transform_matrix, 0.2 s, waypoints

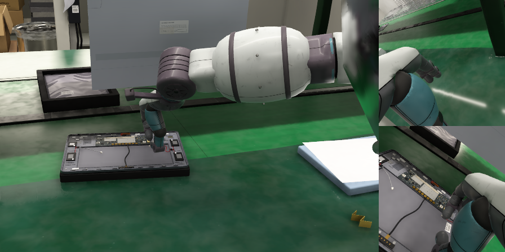R 723 -693 51, 1 -2 -100, 68 -73 3, 14, tips 24 33 133, 26 81 136, 9 54 93. L 782 -119 249, 0 0 -100, -100 0 0, 119, tips 22 14 152, 30 -130 154, 6 -130 154. Camera 272 118 534, 36 -83 -42, -91 -42 5
right matrix: 0.733 0.680 0.012 0.723 0.680 -0.733 -0.023 -0.693 -0.007 0.025 -1.000 0.051; gripper: 0.014; thumb: 0.024 0.033 0.133; index: 0.026 0.081 0.136; middle: 0.009 0.054 0.093
left matrix: 0.001 -1.000 0.000 0.782 -1.000 -0.001 -0.001 -0.119 0.001 0.000 -1.000 0.249; gripper: 0.119; thumb: 0.022 0.014 0.152; index: 0.030 -0.130 0.154; middle: 0.006 -0.130 0.154

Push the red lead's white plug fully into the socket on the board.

right matrix: 0.677 0.735 0.031 0.728 0.736 -0.677 -0.032 -0.703 -0.003 0.044 -0.999 0.051; gripper: 0.007; thumb: 0.025 0.039 0.134; index: 0.027 0.076 0.136
left matrix: 0.000 -1.000 -0.001 0.782 -1.000 0.000 0.000 -0.119 0.000 0.001 -1.000 0.249
